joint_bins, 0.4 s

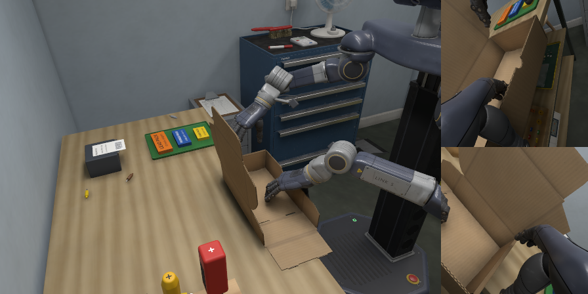R joints 40 71 -70 105 44 -81 36, 544 -123 911, 15 -3 -99, 95 28 14, 96, tips 15 -12 123, 21 105 125, 4 107 126, -12 107 121, -28 105 102. L joints 47 67 -86 102 63 -59 7, 493 81 814, 4 -3 -100, -68 73 -5, 96, tips 15 17 120, 21 -106 124, 4 -107 125, -13 -107 122, -28 -104 102. Torso joints 461. Base. Camera 895 700 1480, -25 -80 -54, -94 33 -6

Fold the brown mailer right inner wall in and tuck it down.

145 125 135 113 181 151 45 255 128 128 128 128 128 128 128 128 128 128 128 128 128 128 128 128 128 128 128 128 128 128 255 128 128 128 128 128 128 128 128 128 128 128 128 128 128 128 128 128 128 128
